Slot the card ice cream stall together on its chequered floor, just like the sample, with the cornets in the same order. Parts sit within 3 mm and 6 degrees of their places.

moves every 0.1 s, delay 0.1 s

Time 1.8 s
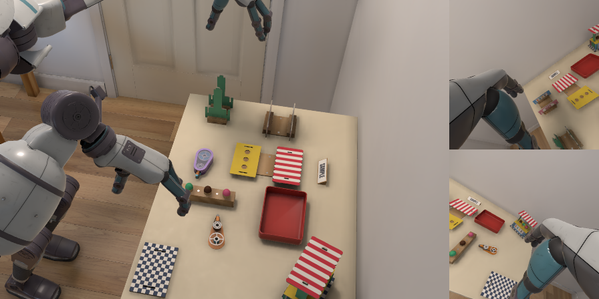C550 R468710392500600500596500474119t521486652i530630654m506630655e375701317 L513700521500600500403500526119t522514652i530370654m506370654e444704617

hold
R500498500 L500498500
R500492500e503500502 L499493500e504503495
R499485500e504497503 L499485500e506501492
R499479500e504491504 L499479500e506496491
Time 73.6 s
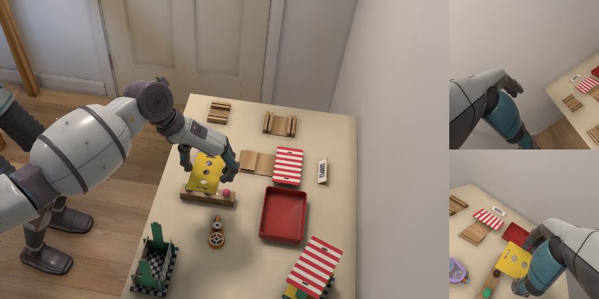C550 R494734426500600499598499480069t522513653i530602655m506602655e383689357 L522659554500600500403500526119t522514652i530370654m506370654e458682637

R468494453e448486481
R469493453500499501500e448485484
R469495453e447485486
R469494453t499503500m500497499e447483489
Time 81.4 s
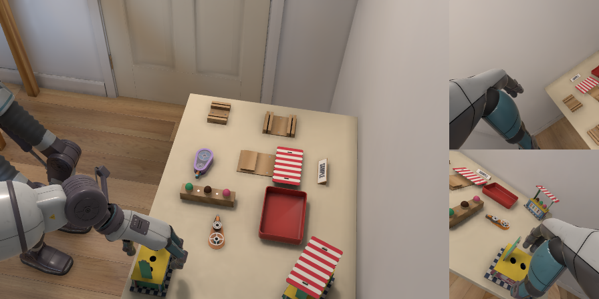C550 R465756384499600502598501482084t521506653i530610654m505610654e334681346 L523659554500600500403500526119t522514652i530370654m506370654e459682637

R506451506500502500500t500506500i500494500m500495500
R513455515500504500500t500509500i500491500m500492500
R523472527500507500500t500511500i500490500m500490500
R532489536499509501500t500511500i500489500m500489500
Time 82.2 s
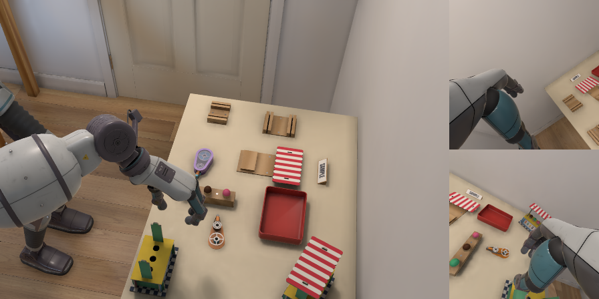C550 R481735402499600502594501466046t521524653i530589654m505591654e358684348 L523659554500600500403500526119t522514652i530370654m506370654e459682637

R536508543499511500500t500509500i500495500m500496500
R536508542498511500500t500504500i500496500m500496500e561515528
R536510542498511500500t500501500i501500500m501500500e559513531
R534513540499510500500t500502499i500498500m500498500e554513533
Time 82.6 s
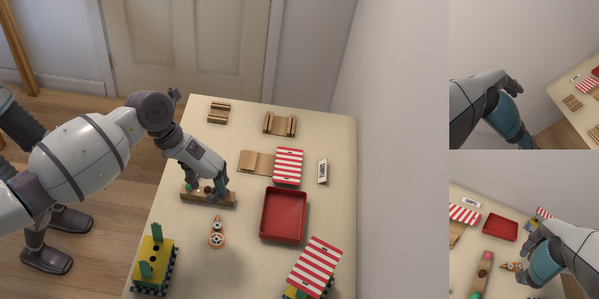C550 R496738419499600501587501451028t521534653i530581655m505582654e384692358 L522659554500600500403500526119t522514652i530370654m506370654e458681637

R527525533499508500500t500501500i500499500e541518529
R520532523499506499500t500502500i500499500m500500501e527518523
R510532512t500503500i500499500m500499500
R504523504t500501500m501500500
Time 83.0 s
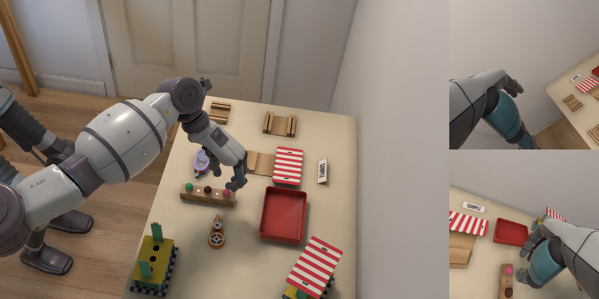C550 R507747433499600500581501441025t521535653i530580655m506581654e401698370 L523660554500600500403500526119t522514652i530370654m506370654e459682637

R499513500i500500501
R499505500500500500500i500501500
Rm499500500
hold
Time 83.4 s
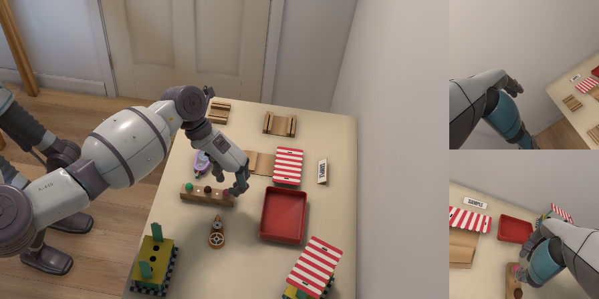C550 R508753433500600500580500440024t522536653i530580655m506581654e402701371 L522659554500600500403500526119t522514652i530370654m506370654e458681637

R500502500
R499511500
R499521500499500500500
R499525500
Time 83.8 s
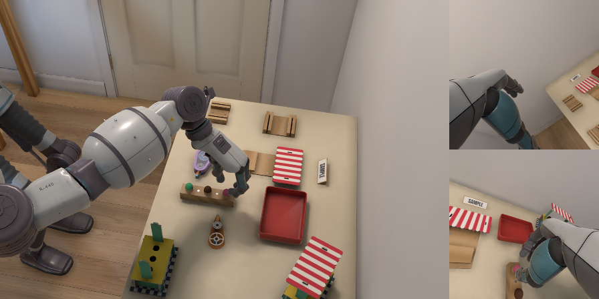C550 R508755434500600500580500440024t522536653i530581655m505580654e402702371 L522659554500600500403500526119t522514652i530370654m506370654e458681637

R500522500e498507501
R500513500
hold
R500500500
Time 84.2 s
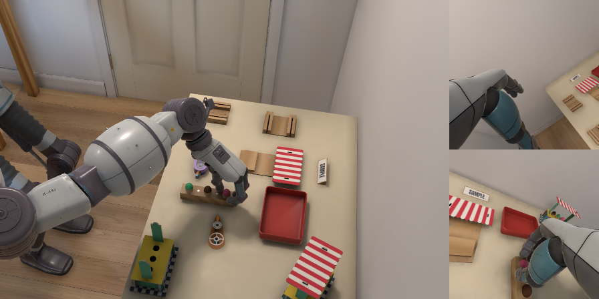C550 R508763433499600499580500441024t522536653i530581655m505580654e401705372 L522659554500600500403500526119t522514652i530370654m506370654e458682637

Rt500503500i500497500m500497500
Rt500505500i500495500m500495500
Rt500505500i500495500m500495500
Rt500505500i500495500m500495500
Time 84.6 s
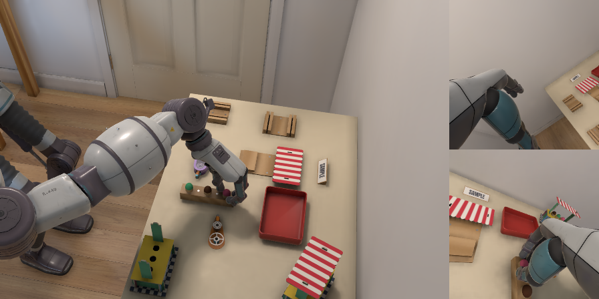C550 R508763433499600499580500440018t522539653i530577655m505577654e401705372 L522659554500600500403500526119t522514652i530370654m506370654e458682637

Rt499500500i500495500m500495500
Rt500499500i500499500m500495500
Rm500495500
R500501500t500504499i500498499m500500499
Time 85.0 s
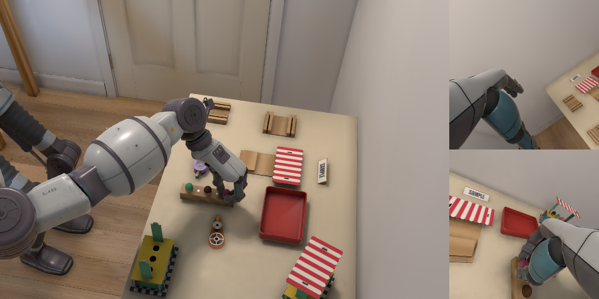C550 R508763433500600499580500440014t521539654i530574655m505571655e401705372 L522659554500600500403500526119t522514652i530370654m506370654e458682637

Rt500506498i500496499
Rt500505499
Rm501499500
hold
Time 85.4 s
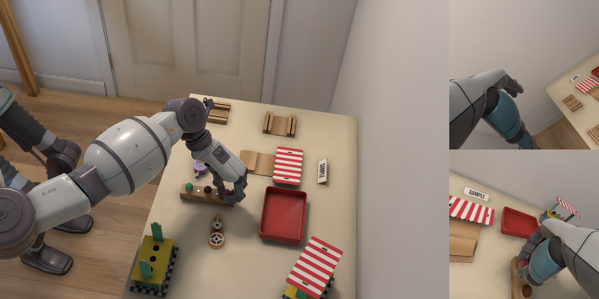C550 R508763433500600499580500440013t521540653i530573655m505572654e401705372 L522659554500600500403500526119t522514652i530370654m506370654e458682637

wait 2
R500499500
R500497500
R500494500
R500491500
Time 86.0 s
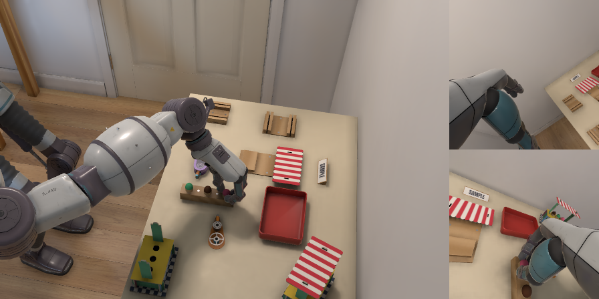C550 R508763433499600499580500440013t521540653i530573655m506572655e401705372 L522659554500600500403500526119t522514652i530370654m506370654e458682637

R500487500
R500482500
R500474500
R498466498e502483495
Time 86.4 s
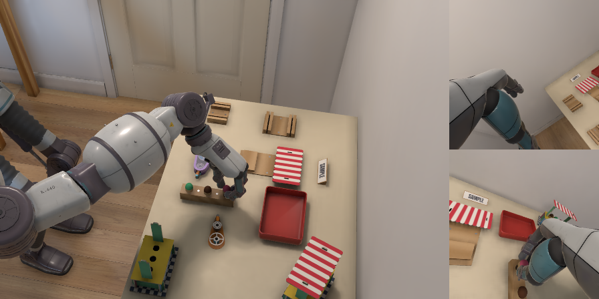C550 R508758433500600499580500440013t521540653i530573655m506572655e401703372 L522659554500600500403500526119t522514652i530370654m506370654e458682637

R494457493500499500500e497478490
R488452487500498500500e489476485
R479455478500496500500e477477479
R471463471500494501500e466479474
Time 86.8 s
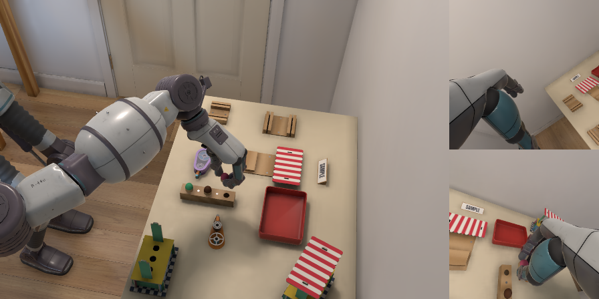C550 R506741431500600499581499442013t521540653i530573655m506572655e400695368 L523659554500600500403500526119t522514652i530370654m506370654e459682637

R465475464500494501500e454483470
R462483461501493501500e447485471
R461489459501493501500e441485472
R461490459501493500500e438484475
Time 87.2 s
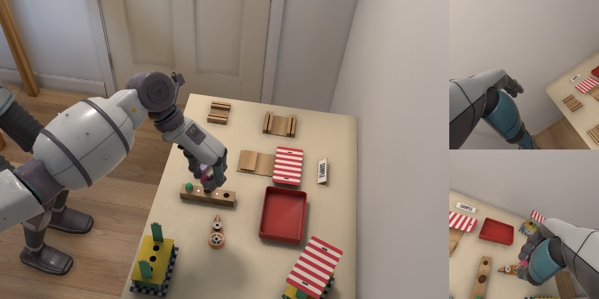C550 R492729418500600499586499449013t521540653i530573655m506572655e382688357 L522659554500600500403500526119t522514652i530370654m506370654e458682637

R460491459500493500500e435483478
R460492460500492501500
R462494461501493501500
R467499465501494501500t502504499
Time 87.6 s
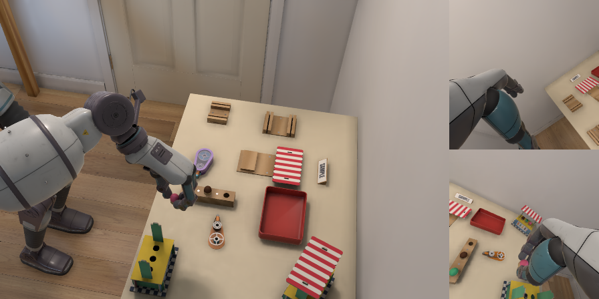C550 R476725401500600499591499458013t521540653i530573655m506572655e357681348 L522659554500600500403500526119t522514652i530370654m506370654e458682637

R478507476501496500500
R490514489
R498511497
R501505500500500501500
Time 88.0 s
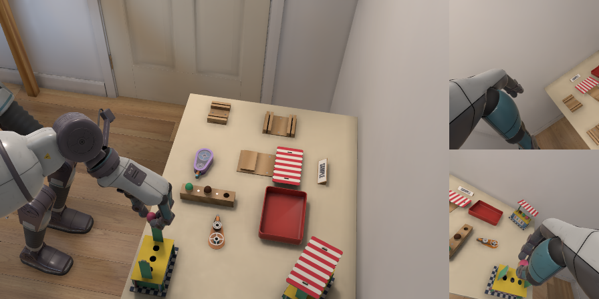C550 R466727391500600500593500464012t522540653i530573655m506572655e340677345 L522659554500600500403500526119t522514652i530370654m506370654e458682637

hold
hold
R499509500
R499520500
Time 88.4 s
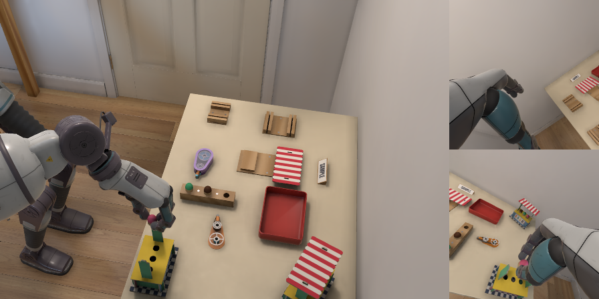C550 R466728391499600500593501464012t522540653i530573655m506572655e340678345 L523659554500600500403500526119t522514652i530370654m506370654e459682637

R500533500
R500540500
R499540500e500507501
R499534500499500499500
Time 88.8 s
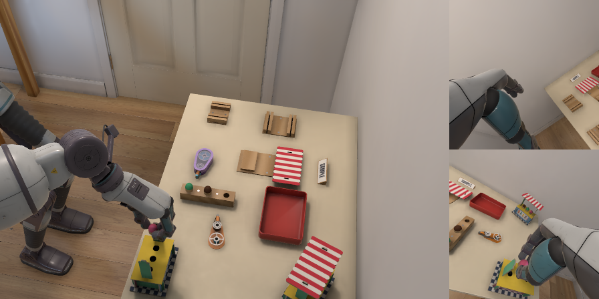C550 R466740391499600500593501464012t522540653i530573655m506572655e340681346 L522659554500600500403500526119t522514652i530370654m506370654e458682637

R500528500
R500526501t499504499
R500518500
R500510500
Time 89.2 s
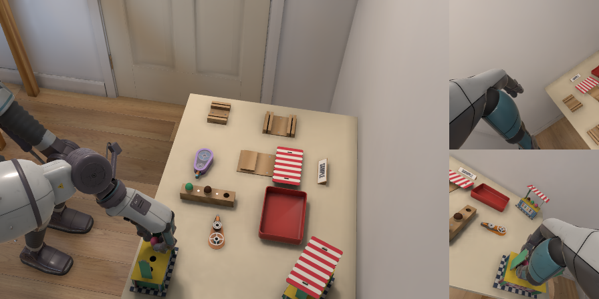C550 R466753391500600499593500464012t522540653i530573655m506572655e340684346 L522659554500600500403500526119t522514652i530370654m506370654e458682637

R500504500
R500502500
hold
hold
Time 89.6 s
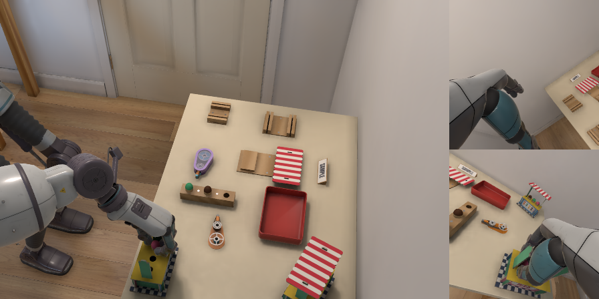C550 R466756391500600499593500464012t521540653i530573655m506572655e340685346 L522659554500600500403500526119t522514652i530370654m506370654e458682637

hold
Rt500502500i500499500
Rt500499500i500499500m500499500
Ri500501500m500501500
hold
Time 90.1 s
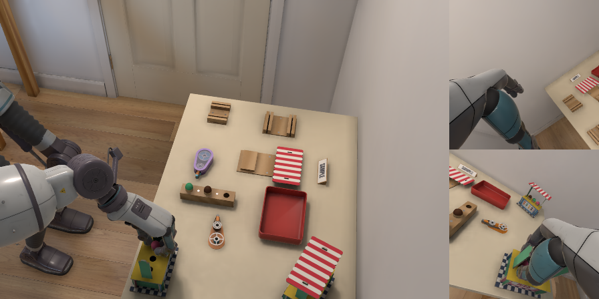C550 R466756391500600499593500464013t521539654i530573655m506572655e340685346 L522659554500600500403500526119t522514652i530370654m506370654e458682637

Rt500499500i500502500m500502500
Ri500502500m500502500
Rt500496500i500505500m500505500
Rt500497500m500506500
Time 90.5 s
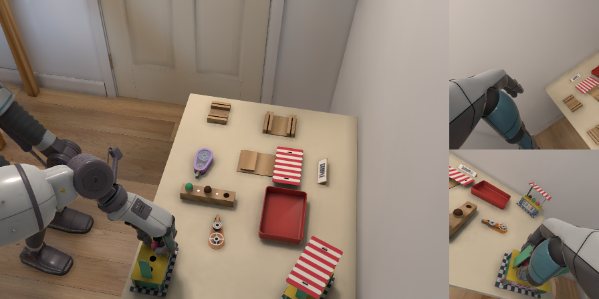C550 R466756391500600499593500464016t521538654i530575655m506574655e340685346 L522659554500600500403500526119t522514652i530370654m506370654e458682637

Rt500499500
hold
hold
hold
R500491500
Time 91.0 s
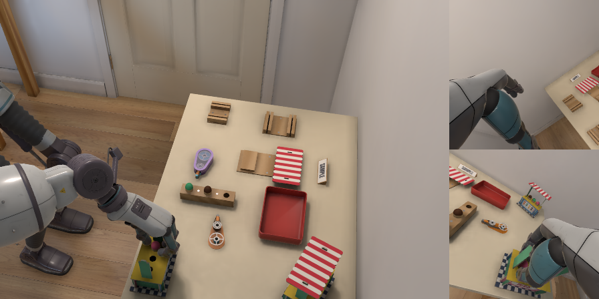C550 R466756391500600499593500464024t521536654i530579655m506580655e340685346 L522659554500600500403500526119t522514652i530370654m506370654e458682637

R500480500
R500465501
R501457503500499500500i500501500
R507456511500495500500e508490499
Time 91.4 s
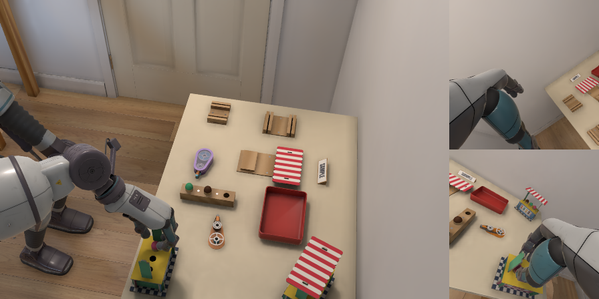C550 R466746391500600499593499464024t521536654i530579655m506580655e340683346 L522659554500600500403500526119t522514652i530370654m506370654e458682637

R515463522500491500500e519493500
R522480534500486501500
R527496541500484501500
R529507544500482501500
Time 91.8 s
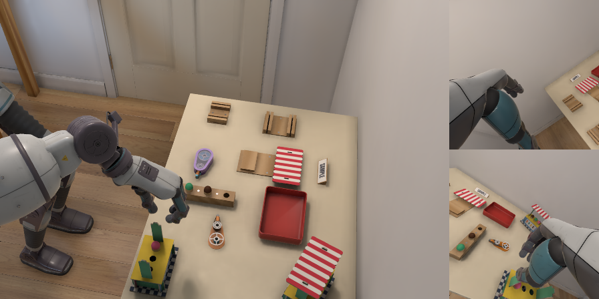C550 R472734401500600498598500479024t521536654i530580655m506580655e347680346 L522659554500600500403500526119t522514652i530370654m506370654e458681637

R529509543501482500500
R528509543501482500500e539512510
R528509544501482499500e540510512
R528511544500482499500
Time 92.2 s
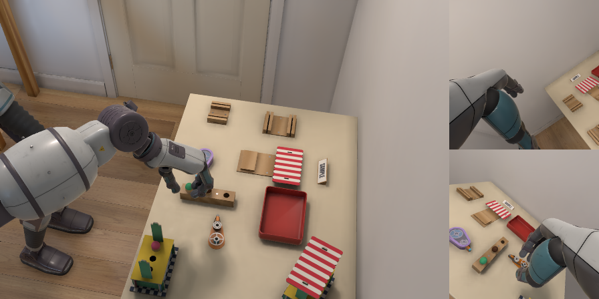C550 R484737419499600499600501504024t521536654i530580655m506580655e364686350 L522659554500600500403500526119t522514652i530370654m506370654e459682637

R526516541500483500500
R521525532500486500500
R515532521501491500500
R507530510501496499500
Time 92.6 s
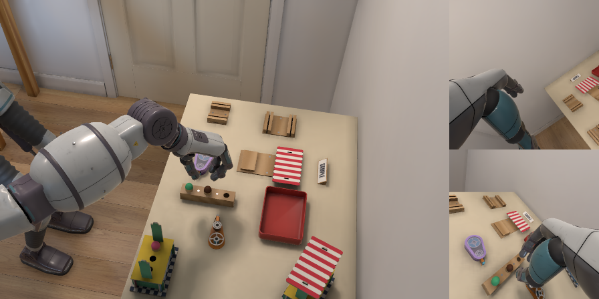C550 R494745434499600498597502526024t521536654i530580655m506580655e379692356 L523659554500600500403500526119t522514652i530370654m506370654e459682637

R502522503e500507502
R499511500
hold
R500501500
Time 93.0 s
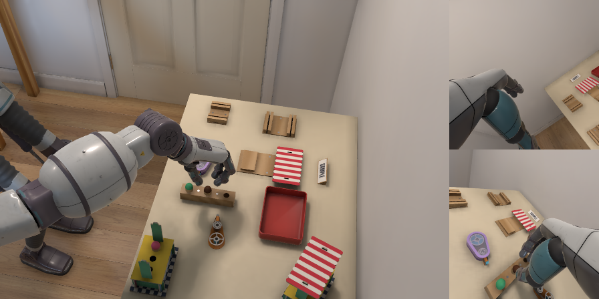C550 R495753436499600499596501528024t521536654i530580655m506580655e381696358 L522659554500600500403500526119t522514652i530370654m506370654e459682637

R500501500500499500500
hold
R500500500500500500500
hold
hold
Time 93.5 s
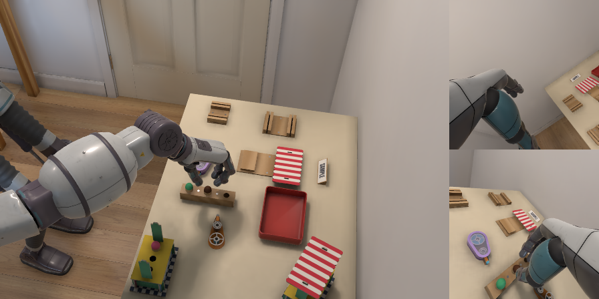C550 R495753436500600499596501528024t521536654i530580655m506580655e381696358 L522659554500600500403500526119t522514652i530370654m506370654e459682637

R500506500
R500512500
R500519500
R500521500
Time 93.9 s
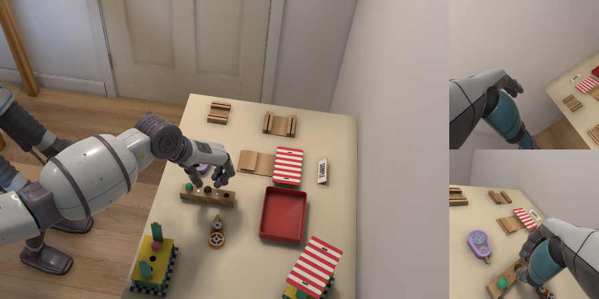C550 R495756436500600499596501528024t521536654i530580655m506580655e381697358 L522659554500600500403500526119t522514652i530370654m506370654e459682637

R500519500
R500513500
R500506500
R500502500
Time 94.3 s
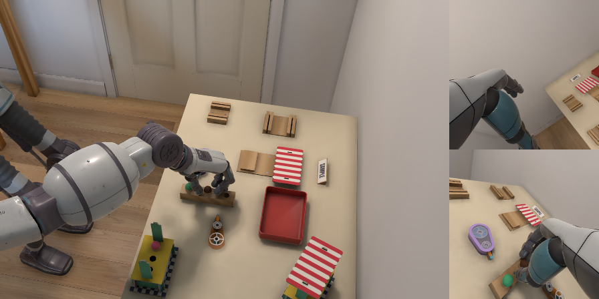C550 R495763436499600499596501528024t521536654i530580655m506580655e380700359 L522659554500600500403500526119t522514652i530370654m506370654e459682637

Rt500503500i500497500m500498500
Rt500506500i500494500m500494500
Rt500506500i500494500
R500501499t500507500i500494500m500494500
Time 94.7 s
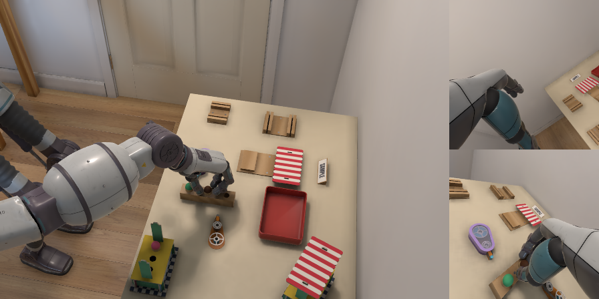C550 R495763436499600499596501528017t521538654i530576655m506576655e380700359 L522659554500600500403500526119t522514652i530370654m506370654e459682637

Rt500507500i500494500m500494500
Rt500503499i500498499m500499499
Rt500505498i499497499m500499499
hold
hold
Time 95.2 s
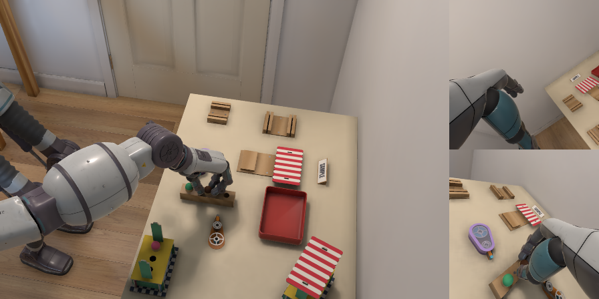C550 R495763436499600499596501528013t521540654i530573655m506573655e380700359 L522659554500600500403500526119t522514652i530370654m506370654e459682637

hold
R500499500
R499498500
R499494500
R499491500
